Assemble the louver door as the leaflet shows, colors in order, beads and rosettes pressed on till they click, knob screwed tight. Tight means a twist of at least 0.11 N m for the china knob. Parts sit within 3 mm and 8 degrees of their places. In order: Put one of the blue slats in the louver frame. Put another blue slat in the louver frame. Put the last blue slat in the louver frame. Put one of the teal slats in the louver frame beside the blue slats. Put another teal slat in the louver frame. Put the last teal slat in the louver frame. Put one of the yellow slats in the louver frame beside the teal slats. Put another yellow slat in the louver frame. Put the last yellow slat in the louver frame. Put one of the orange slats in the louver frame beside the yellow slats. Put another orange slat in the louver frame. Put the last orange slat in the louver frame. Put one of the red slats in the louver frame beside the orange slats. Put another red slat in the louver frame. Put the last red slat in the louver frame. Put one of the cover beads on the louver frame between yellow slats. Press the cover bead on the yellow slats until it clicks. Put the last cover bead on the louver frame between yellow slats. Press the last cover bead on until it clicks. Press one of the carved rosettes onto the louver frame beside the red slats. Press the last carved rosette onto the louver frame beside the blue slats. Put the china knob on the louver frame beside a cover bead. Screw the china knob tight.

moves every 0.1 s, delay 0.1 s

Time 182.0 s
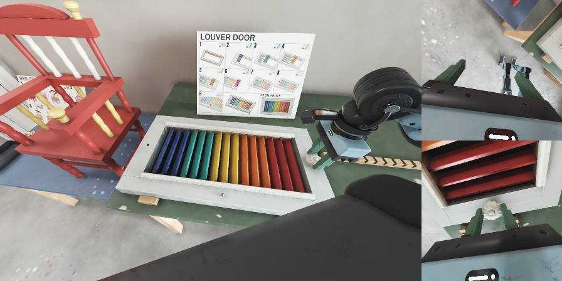C550 R576586303502600498514501599039e642536266 L401556259500600500596500527110e360526198

R500506500
R501509500
R501511500
R500501501
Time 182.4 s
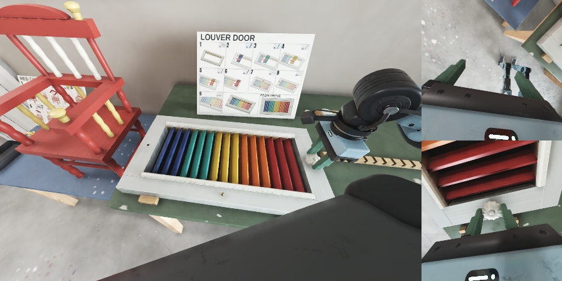C550 R577586303502600499514501599039e642536266 L401556259500600500596500527110e360526198

R500500500
hold
hold
hold
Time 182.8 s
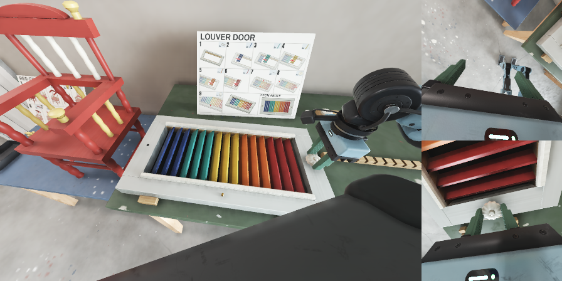C550 R576586303502600498514501599039e642536266 L401556259500600500596500527110e360526198

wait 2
R500502500
R500503500
R500504500
R500505500
hold
R500504500
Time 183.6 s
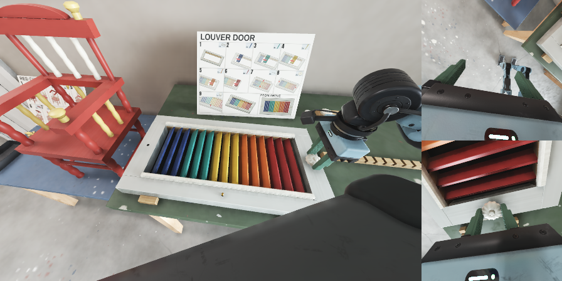C550 R576586303502600499514501599039e642536266 L401556259500600500596500527110e360526198

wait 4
R500505500
R500504500
hold
R501503501
R501503500
R500503499
hold
hold
